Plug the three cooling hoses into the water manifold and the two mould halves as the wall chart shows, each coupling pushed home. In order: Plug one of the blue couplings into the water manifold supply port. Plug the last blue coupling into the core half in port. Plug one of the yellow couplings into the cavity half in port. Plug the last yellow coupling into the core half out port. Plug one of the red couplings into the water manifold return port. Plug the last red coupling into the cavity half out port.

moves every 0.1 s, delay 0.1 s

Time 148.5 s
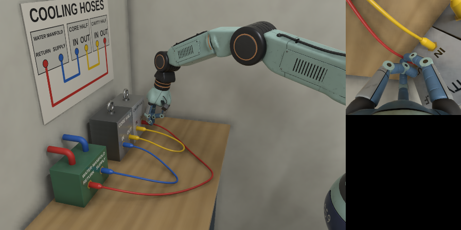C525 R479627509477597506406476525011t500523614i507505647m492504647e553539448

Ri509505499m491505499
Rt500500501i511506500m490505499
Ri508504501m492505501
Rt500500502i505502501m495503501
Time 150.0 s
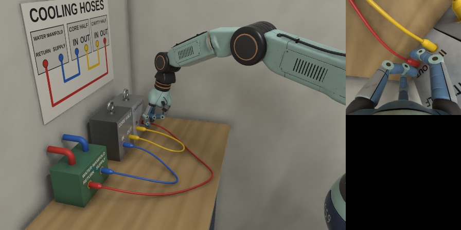C525 R480628508477597506406476525032t500523616i521512646m479512646e553539448

hold
Ri489494499m511494499
hold
Ri489493499m511494499
Ri488493497m512493497
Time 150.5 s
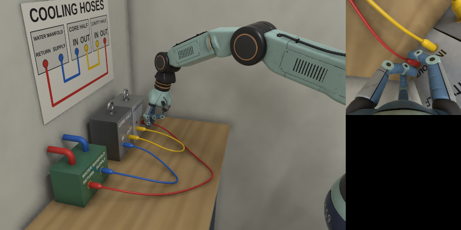C525 R480628508477597506406476525022t500523616i515509646m485509646e553539448

hold
R500500500m511494495
Ri494497497m515492492
Rm515492492
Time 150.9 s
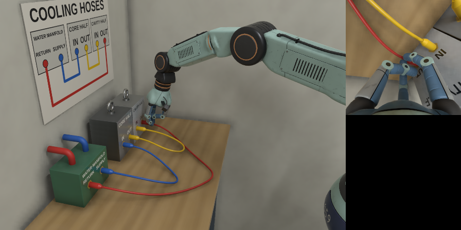C525 R479628508477597506406476525012t500523616i508504646m491505646e553539448

hold
Rt500500499
hold
Rt500500501
Rt500500501
R498500500
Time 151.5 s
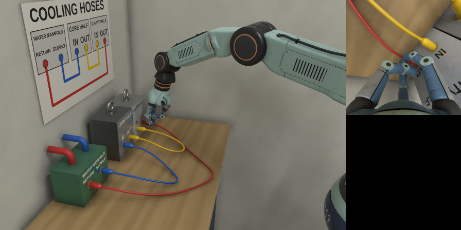C525 R479628509477597506406476525011t500523616i509503646m493503646e553539448

R494499501500499500500t500500497
R491498502
R489498502
R488499502
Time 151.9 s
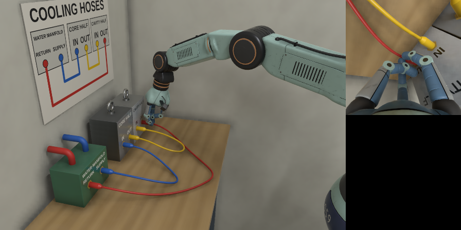C525 R478628509477597506406476524010t500523614i510498645m494498644e552543448

R489499501i487509497
R489498501i484509495
R489497501t500500501i483508494
R491499501t500500502i482508494
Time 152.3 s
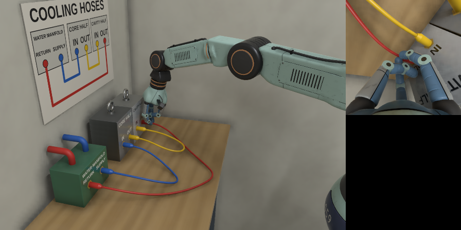C525 R475627510478597506406477524015t500523613i509493643m493490642e551550449

R492500501t500500502i482508493
R493500499i482508493
R493499499
R493497500
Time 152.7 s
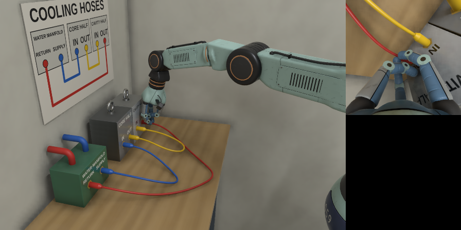C525 R474627510478597506406477524017t500523616i508491642m493487641e551552449

R494496501
R494498502
R494499503
R494501502
